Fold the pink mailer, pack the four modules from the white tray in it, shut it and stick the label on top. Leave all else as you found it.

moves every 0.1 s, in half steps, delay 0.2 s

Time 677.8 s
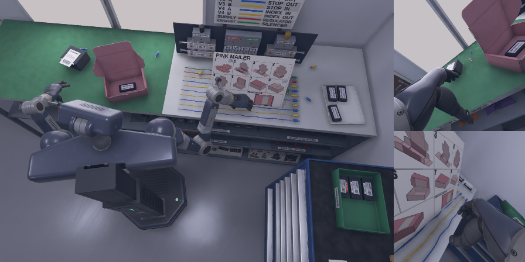C567 R558793410520598503597479512059t515510624i521584626m504584626r487584622l473586610e503809360 L319787425503596526492527404096t514512623i521394624m504394625r488393622l472397603e322814357

R536500479
R506498494500502498500
hold
R496498500
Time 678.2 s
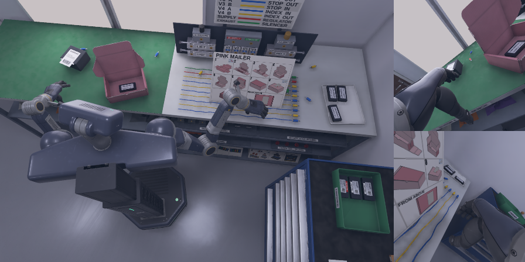C567 R574793401517599501599483500059t515510624i521584626m504584626r487584622l473586610e508805359 L319786425503596526492527404096t514512623i521394624m504394625r488393622l472397603e323814357

hold
hold
R496500498
hold
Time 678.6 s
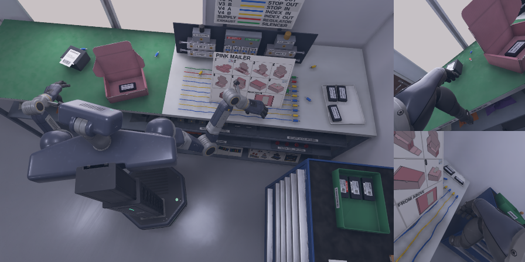C567 R574793402518598500598482500059t515510624i521584626m504584626r487584622l473586610e508805359 L319787425503596526492527404096t514512623i521394624m504394625r488393622l472397603e323814357

R496500498
hold
hold
hold
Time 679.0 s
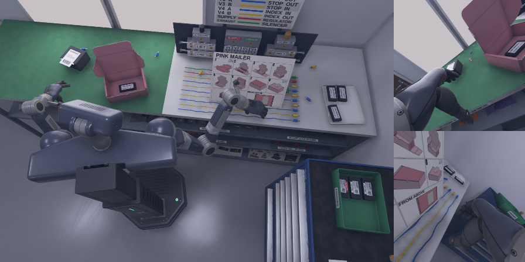C567 R573793402518598500598482500059t515510624i521584626m504584626r487584622l473586610e508805359 L319787425503596526492527404096t514512623i521394624m504394625r488393622l472397603e323814357

B499496500
B498489501
B497480502
B495472502
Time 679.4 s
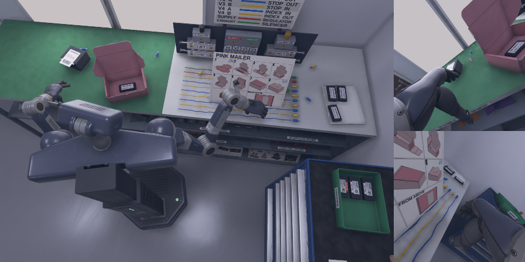C567 R574793402518598500598482500059t515510624i521584626m504584626r487584622l473586610e508805359 L319787425503596526492527404096t514512623i521394624m504394625r488393622l472397603e323814357

B494465502
B493459503
B491453504
B490447505
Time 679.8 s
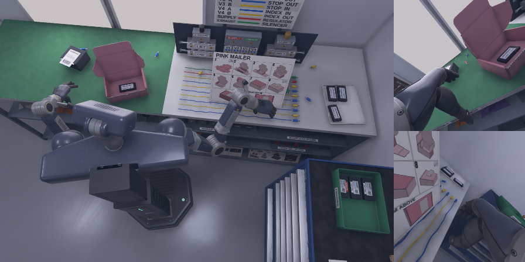C567 R587793402518598500598482501059t515510624i521584626m504584626r487584622l473586610e520805359 L332787424503596526493527404096t514512623i521394624m504394625r488393622l472397603e334814356

B490442505
B489438505
B489435505
B488433505
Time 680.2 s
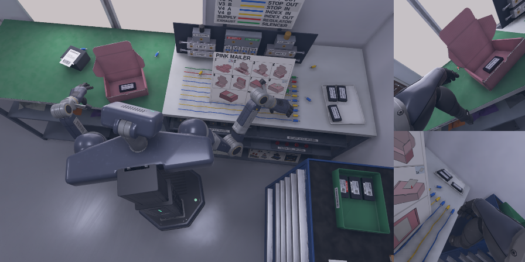C567 R609793403518598501598482502059t515510624i521584626m504584626r487584622l473586610e542805359 L355787421502596527494527404096t514512623i521394624m504394625r488393622l472397603e357814354

B488432505
B488431506
R500498498 B488432506
B488434505
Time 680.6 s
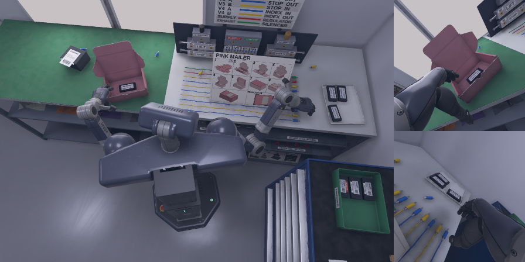C567 R638793405518598501598482504059t515510624i521584626m504584626r487584622l473586610e571805360 L383786419502596527496527404096t514512623i521394624m504394625r488393622l472397603e386814352

B489437505
B490440505
B490444504
B491449504
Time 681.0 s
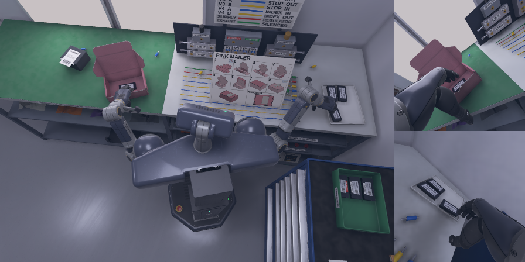C567 R666793407518598501598482505059t515510624i521584626m504584626r487584622l473586610e600805361 L411786417501596527497527404096t514512623i521394624m504394625r488393622l472397603e415814350

B492456504
B493462503
B495469502
B496477502
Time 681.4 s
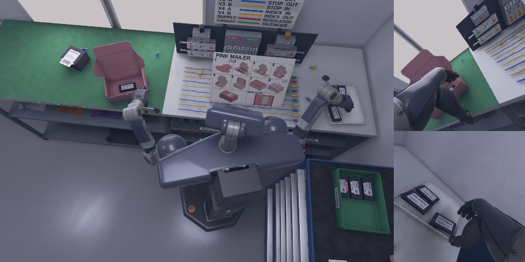C567 R687793409517598501598483506059t515510624i521584626m504584626r487584622l473586610e622805362 L431786416501596527498527404096t514512623i521394624m504394625r488393622l472397603e437814349

B497485501
B499493500
hold
hold
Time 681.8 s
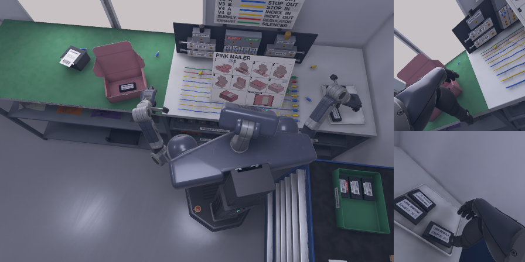C567 R695793410518598501598482507059t515510624i521584626m504584626r487584622l473586610e633805363 L440786416501596527499527404096t514512623i521394624m504394625r488393622l472397603e448814348

hold
hold
R521506534500506506500
R539510569500512510500
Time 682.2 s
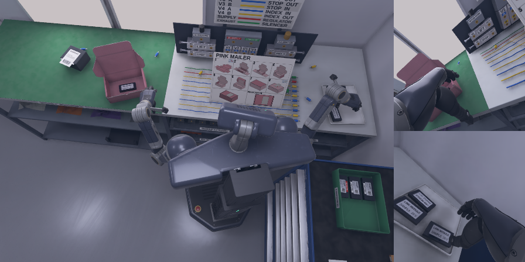C567 R695793410518598501598482507059t515510624i521584626m504584626r487584622l473586610e633805363 L439787416501596527499527404096t514512623i521394624m504394625r488393622l472397603e448814349

R546510587500514512500
R546510585500514512500
R544510583502514510500
R542512579502514510500
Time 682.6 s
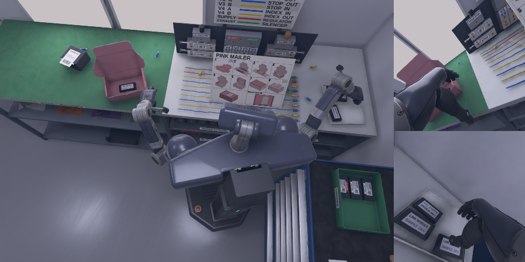C567 R703796425510600500600490499059t515510624i521584626m504584626r487584622l473586610e638798372 L440787416501596527499527404096t514512623i521394624m504394625r488393622l472397603e448814349

R537518569502514510500
R531528557502512508500
R521542540502508504500
R510550522
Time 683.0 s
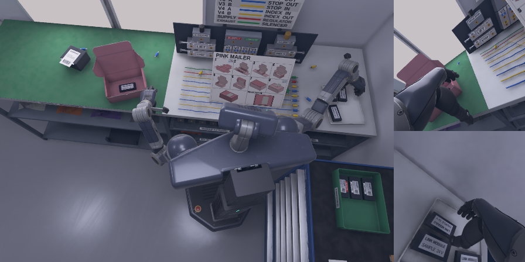C567 R711800441501600500599499488059t515510624i521584626m504584626r487584622l473586610e641783386 L440786416501596527499527404096t514512623i521394624m504394625r488393622l472397603e448814349

R504534508
hold
hold
R498498498500500500500
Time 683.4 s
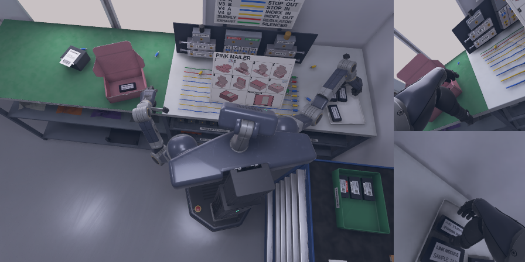C567 R714808446500600500599500486059t515510624i521584626m504584626r487584622l473586610e640780390 L440786416501596527499527404096t514512623i521394624m504394625r488393622l472397603e448814349

L498500498
L498500498
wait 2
R498494496
hold
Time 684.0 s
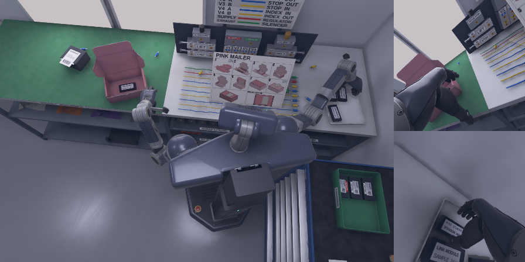C567 R714808446500600500599500486059t515510624i521584626m504584626r487584622l473586610e640780390 L440787416501596527499527404096t514512623i521394624m504394625r488393622l472397603e448814349

R498496496
hold
hold
R500512498500498500500
R500526498500496500500
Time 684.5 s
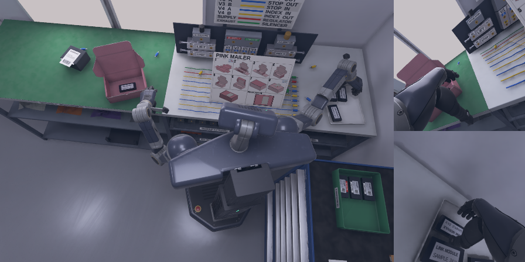C567 R714808445500600500599500486059t515510624i521584626m504584626r487584622l473586610e640780390 L440787416501596527499527404096t514512623i521394624m504394625r488393622l472397603e448814349

R500532498500496500500
R500528500500496500500
R500518498
R498508498
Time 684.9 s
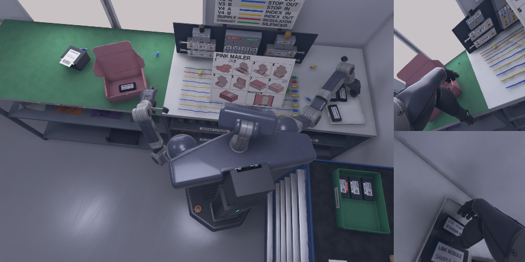C567 R714814446500600500599500488059t515510624i521584626m504584626r487584622l473586610e640782389 L440787416501596527499527404096t514512623i521394624m504394625r488393622l472397603e448814349

R498506498
R498506498
R498504498
hold
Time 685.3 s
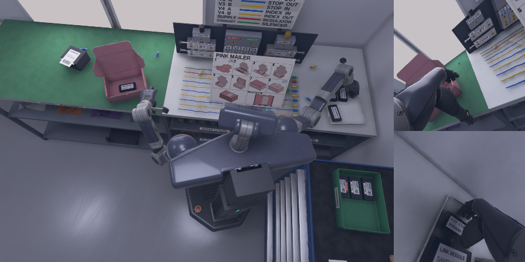C567 R714816446500600500599500489059t515510624i521584626m504584626r487584622l473586610e639783389 L440787416501596527499527404096t514512623i521394624m504394625r488393622l472397603e448814349

hold
Rt500509500i500492500m500491500r500492500l500493500
Rt500511500i500489500m500488500r500489500l500489500
Rt500501500i501500500m500499500r500495500l500495500
Rt500511498i500495499m500498499r500495500l500495499
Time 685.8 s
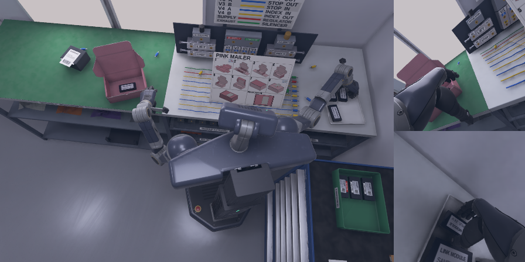C567 R714817446500600500599500489051t515514625i521580626m504580626r487580622l473582610e639784389 L440787416501596527499527404096t514512623i521394624m504394625r488393622l472397603e448814349

Rt502526494i500488498m500495498
Rt503540487i499478495m501488497
Rt503538487i499478495m501489497r500493498
Rt503538486i499476494m501487497l499498500
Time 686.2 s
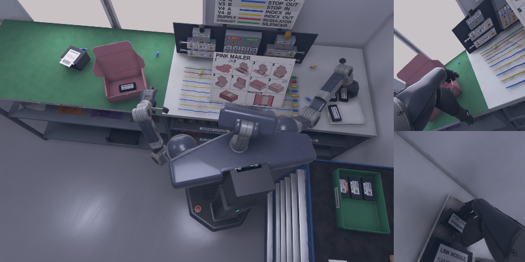C567 R714817446500600500599500489041t516521624i521577625m504576625r487575622l473574609e639784389 L440787416501596527499527404096t514512623i521394624m504394625r488393622l472397603e448814349

Rt503537486
Rt502535488i500478495m500488497r501494499
Rt501531490i500481496m500490497r501495499
Rt500526492i500484497m500491498r501496499
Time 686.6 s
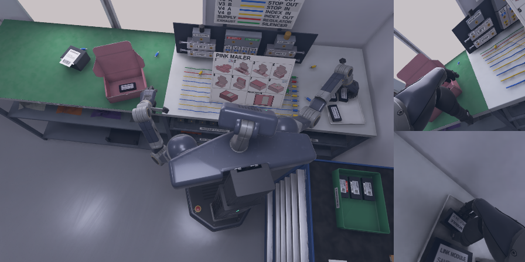C567 R714817446500600500599500489040t517521624i520577625m504575625r487574621l472573609e639784389 L440787416501596527499527404096t514512623i521394624m504394625r488393622l472397603e448814349

Rt499523494i500486498m500493499
R498486496t498519495i500488498m501494498r500497500
R496462492t498517496m501494499e510490494
R492438480t498516496i500489498r500497500
R485426462t499519496i500488498
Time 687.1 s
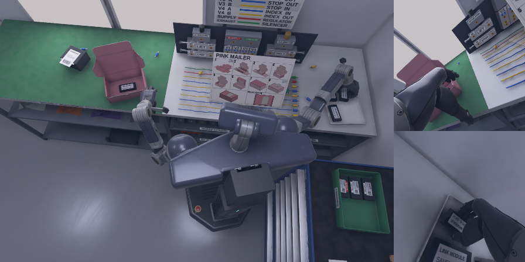C567 R714815445499600500599500489041t516521624i521577625m504576625r487574622l472572609e639784389 L440787416501596527499527404096t514512623i521394624m504394625r488393622l472397603e448814349

R477430442500496496500t500524494i500486498m500493498r500496499
R468442423500492492500t501527493i500485497m500492498r500495499
R462458407500488488500
R458470397500486486500
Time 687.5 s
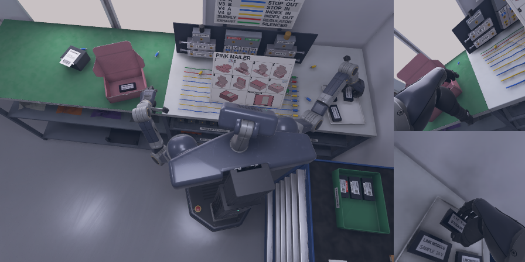C567 R710801436502600500600498491041t515520624i521576625m504575625r487574622l472572609e641785384 L440787416501596527499527404096t514512623i521394624m504394625r488393622l472397603e448814348

R456478391498486484500t501526493
R456480391498486484500e471558425
R466484415500488488500
R483492458t502525493i499487497m500493498
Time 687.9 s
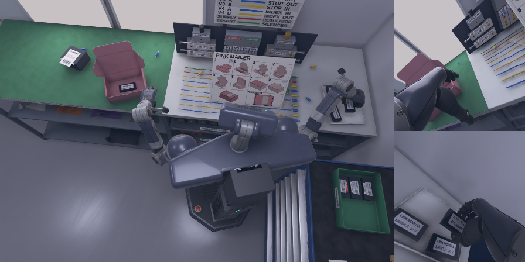C567 R702794415514599501599486501041t515520624i521576625m504575625r487574622l472572609e637799369 L440786416501596526499527404096t514512623i521394624m504394625r488393622l472397603e448814349

R496498490
hold
hold
hold
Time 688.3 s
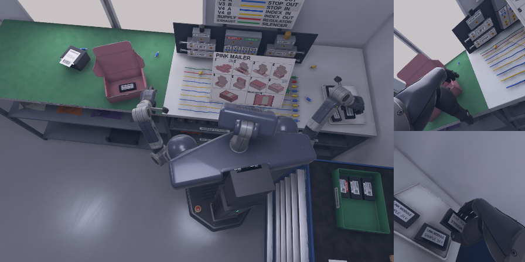C567 R699793407518598501598482505040t516520624i521576625m504575625r487574622l472572609e634805362 L440787416501596527499527404096t514512623i521394624m504394625r488393622l472397603e448814349

Rt500526493i500485497
R500498496
hold
hold
hold
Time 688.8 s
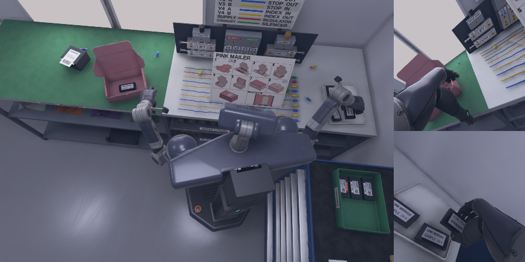C567 R699793407517598501598483505040t516520624i521576625m504575625r487574622l472572609e634805362 L440787416501596527499527404096t514512623i521394624m504394625r488393622l472397603e448814349

B500502500
B501507500
B503515499
B505524498
R492494498t499525493i500486498r501496499 B506532498
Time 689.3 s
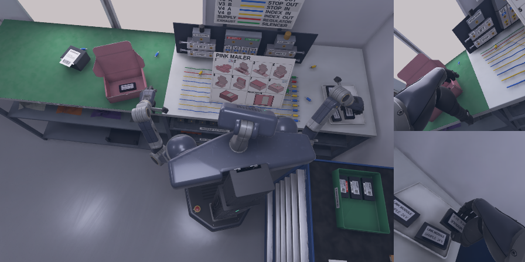C567 R698794406517599501598483505040t516520624i521576625m504575625r487574622l472572609e633805362 L438786416501596527499527404096t514512623i521394624m504394625r488393622l472397603e447814348

B508540497
B509546497
B510552496
B511557496
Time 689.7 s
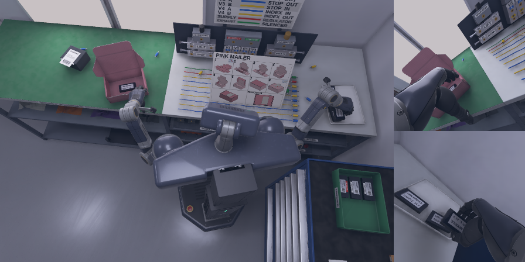C567 R682793405517598501598483504040t515520624i521576625m504575625r488574622l472572609e619805361 L423786417501596527498527404096t514512623i521394624m504394625r488393622l472397603e434814349

Rt500524494 B512561496
B513564496
Rt500523494 B513567495
Ri500487497 B513569495
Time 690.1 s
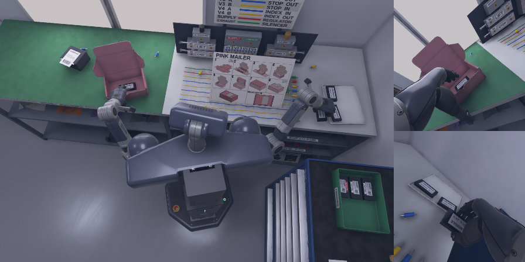C567 R658793404517598501598483503041t515520624i521576625m504575625r488574622l472572609e595805360 L399787418501596526497527404096t514512623i521394624m504394625r488393622l472397603e409814350

Rm500494498 B513569495
B514569495
B513568495
Rt501525494m500493499 B512565496
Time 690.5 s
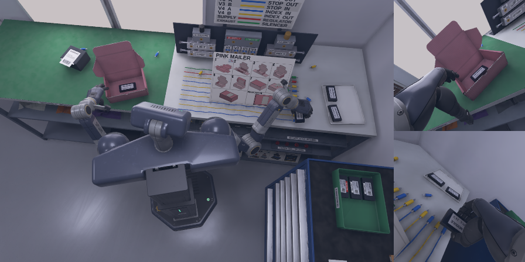C567 R628793402517598501598483501041t515520624i521576625m504575625r488574622l472572609e565805359 L369787420502596527495527404096t514512623i521394624m504394625r488393622l472397603e379814352

Rt501526493i500486498 B512561496
B512557496
Rm501493498 B510552496
Rt501525493 B509546497
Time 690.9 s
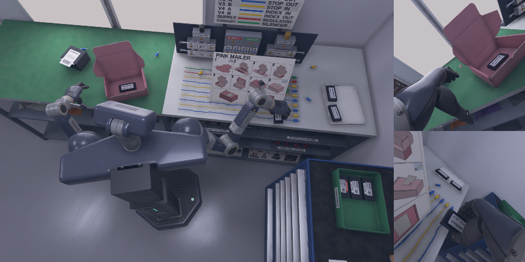C567 R601793401518598500598482500041t515520624i521576625m503575625r488574622l472572609e537805359 L342787423502596527494527404096t514512623i521394624m504394625r488393622l472397603e351814355

Rt501524494i500487498 B508540497
Rt501523494r500496499 B506533498
Rm500494498 B504525498
Ri499488498 B503516499
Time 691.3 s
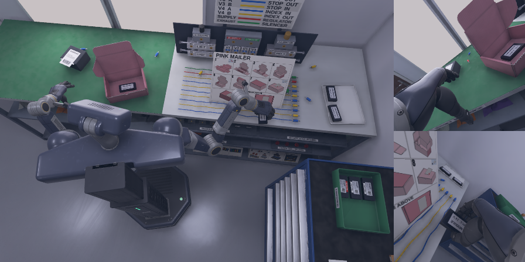C567 R582793400518598500598482499041t515520624i522576626m504575625r488574622l472572609e516805359 L323787425503596526493527404096t514512623i521394624m504394625r488393622l472397603e330814357

Rt501522495 B502508499
hold
Rt501523494
hold
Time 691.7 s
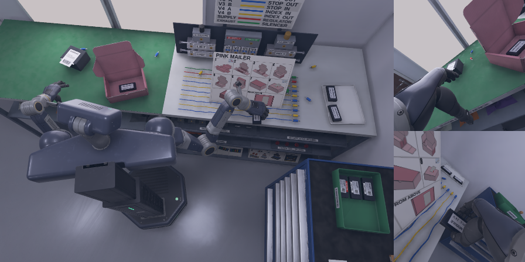C567 R576793400518598500598482499041t515520624i521576626m504575625r487574622l472572609e508805359 L317787425503596526493527404096t514512623i521394624m504394625r488393622l472397603e322814357

hold
Rt501525494i500487498m500493499
hold
hold
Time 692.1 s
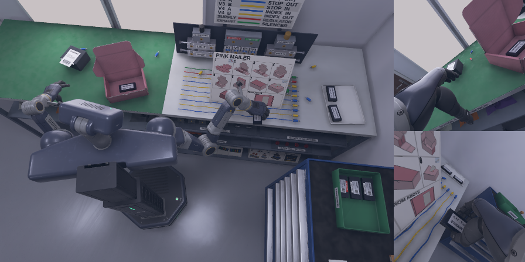C567 R576793400517598500598483499041t515520624i521576626m504575625r487574621l472572609e508805359 L318787425502596526493527404096t514512623i521394624m504394625r488393622l472397603e322814357

R492498502500498500500
R456498521502490498500
R417498542502482494500t500523494
R397498552502478494500
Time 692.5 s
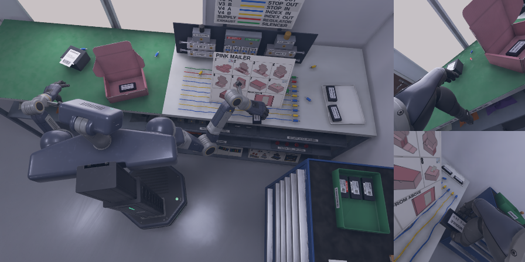C567 R575793401517598501598483500041t516520624i521576626m504575626r487574621l472572609e508805359 L318786425502596526493527404096t514512623i521394624m504394625r488393622l472397603e322814357

R395498552502476494500t500522494m500494498r500497500
R397498552502478494500e472518509
R399498552502478496500e478512510
R399498552502476496500e478510514
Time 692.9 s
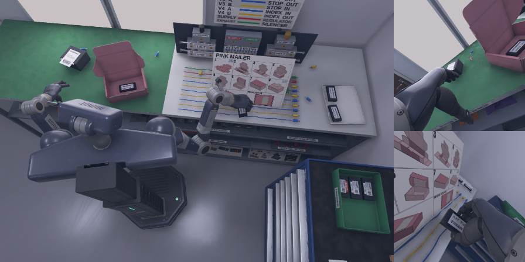C567 R553793413522597505596477516041t515520624i521576626m504575625r487574622l472572609e500810361 L318787425503596526493526404096t514512623i521394624m504394625r488393622l472397603e322814357

R399498552502476496500e478510518
R397500552502478496500t501523494r501496499e480506522
R397500552502478494500e484504524
R399498552502476494500
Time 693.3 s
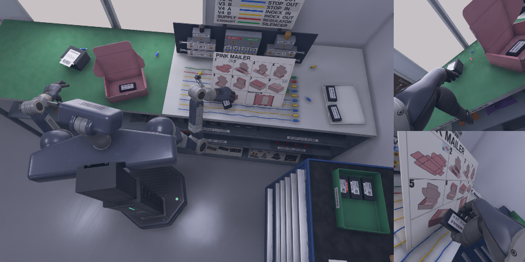C567 R532793425525596511591473532041t515520624i521576626m503575625r487574622l472572609e495813364 L318787425502596526493527404096t514512623i521394624m504394625r488393622l472397603e322814357

R401498552502476496500
R401498552502476496500
R399498550502476494500
R397498544502474496500e489490536
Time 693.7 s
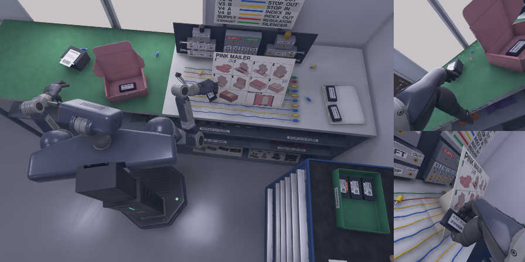C567 R510793437527595516583469547041t515520624i521576626m503575625r488574622l472572609e492814370 L318787425503596526493527404096t514512623i521394624m504394625r488393622l472397603e322814358

R395500538502470498500e489490534
R395500532502466498500e485494530
R393498528502462498500e483496528
R390496524502460500500e483494528
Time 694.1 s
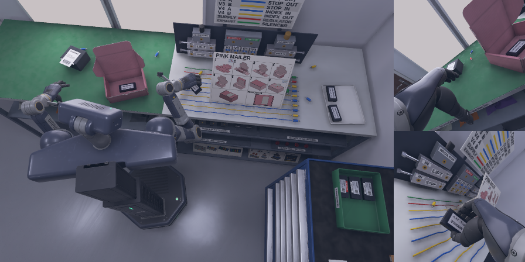C567 R487793447526594523570465562041t515520624i521576626m503575625r488574622l472572609e489812378 L318787425503596526493527404096t514512623i521394624m504394625r488393622l472397603e322814357

R390498522502460500500e483494528
R390498522502462500500e481492530
R392498522502462500500e479490530
R392498516502460500500e479490530
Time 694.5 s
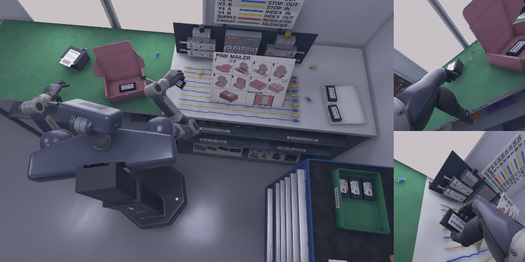C567 R463793453519593531549464580041t515520624i521576626m503575625r488574622l472572609e485811384 L318787425503596526493527404096t514512623i521394624m504394625r488393622l472397603e322814357

R392500506500460500500e479490530
R392498494496460502500e475486533
R394498482490460502500e471484535
R393498474488460502500e467484535
